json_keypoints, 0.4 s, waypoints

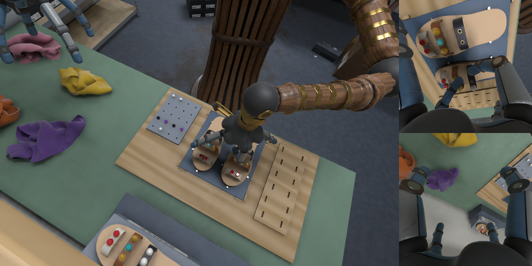R 555 -607 350, 28 1 -96, 47 87 14, 195, tips 0 -110 179, 109 0 179, 0 109 179, -109 0 179. L 678 -45 107, 0 1 -100, -98 -20 0, 22, tips 0 21 163, 146 0 157, 0 -21 163, -145 0 158. Camera 945 -174 743, -42 0 -91, -13 99 6
{"right": {"points": [522.0, -608.3, 465.4, 504.7, -701.2, 334.8, 606.1, -513.6, 365.6], "thumb": [0.0, -109.6, 178.9], "index": [109.4, 0.0, 179.0], "middle": [0.0, 109.4, 179.0], "ring": [-109.4, 0.0, 179.0]}, "left": {"points": [678.8, -45.9, 226.5, 657.8, -49.3, 106.6, 698.8, -41.0, 106.5], "thumb": [0.0, 20.8, 162.7], "index": [146.0, 0.0, 157.4], "middle": [0.2, -20.6, 162.6], "ring": [-145.3, 0.0, 158.2]}}

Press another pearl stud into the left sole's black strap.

{"right": {"points": [522.0, -608.7, 465.3, 504.7, -701.5, 334.5, 606.0, -514.0, 365.5]}, "left": {"points": [649.4, -194.8, 226.8, 628.8, -197.7, 106.8, 670.2, -190.9, 106.8], "thumb": [0.0, 20.9, 162.7], "index": [145.5, 0.0, 157.9], "middle": [0.3, -20.8, 162.7], "ring": [-145.9, 0.0, 157.9]}}
